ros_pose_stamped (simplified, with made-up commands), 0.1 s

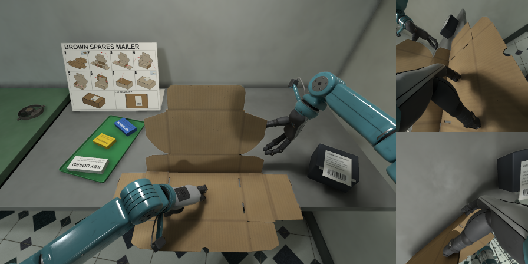R 571 -213 926, -10 90 -43, -11 -44 -89, 94, tips 16 -7 124, 21 102 126, 4 102 125. L 401 37 813, 21 11 -97, -48 88 0, 96, tips 13 13 122, 20 -107 124, 4 -107 123. Base. Head 0 45. Camera 144 0 1378, 71 0 -70, 0 -100 0
right_pose: {position: {x: 0.5707, y: -0.2131, z: 0.9264}, orientation: {x: -0.847, y: 0.019, z: 0.070, w: 0.527}}
right_gripper: {position: 0.0943}
right_thumb: {thumb_x: 0.0156, thumb_y: -0.0074, thumb_z: 0.1245}
right_index: {index_x: 0.0211, index_y: 0.1017, index_z: 0.1256}
right_middle: {middle_x: 0.0043, middle_y: 0.1022, middle_z: 0.1255}
left_pose: {position: {x: 0.4013, y: 0.0367, z: 0.8129}, orientation: {x: -0.247, y: 0.962, z: 0.027, w: 0.115}}
left_gripper: {position: 0.0960}
left_thumb: {thumb_x: 0.0128, thumb_y: 0.0126, thumb_z: 0.1221}
left_index: {index_x: 0.0198, index_y: -0.1071, index_z: 0.1236}
left_middle: {middle_x: 0.0039, middle_y: -0.1074, middle_z: 0.1233}
base: {forward: 0.0000, left: 0.0000, turn_left: 0.000}
head: {pan: -0.002, tilt: 0.780}

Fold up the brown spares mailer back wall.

right_pose: {position: {x: 0.5424, y: -0.2485, z: 0.9442}, orientation: {x: -0.883, y: -0.066, z: 0.063, w: 0.460}}
right_thumb: {thumb_x: 0.0151, thumb_y: -0.0082, thumb_z: 0.1242}
right_index: {index_x: 0.0212, index_y: 0.1016, index_z: 0.1257}
right_middle: {middle_x: 0.0044, middle_y: 0.1016, middle_z: 0.1255}
left_pose: {position: {x: 0.4007, y: 0.0405, z: 0.8002}, orientation: {x: -0.250, y: 0.961, z: 0.046, w: 0.108}}
left_thumb: {thumb_x: 0.0148, thumb_y: 0.0125, thumb_z: 0.1227}
left_index: {index_x: 0.0209, index_y: -0.1072, index_z: 0.1236}
left_middle: {middle_x: 0.0038, middle_y: -0.1081, middle_z: 0.1237}
base: {forward: -0.0001, left: 0.0000, turn_left: 0.000}
head: {pan: 0.000, tilt: 0.780}
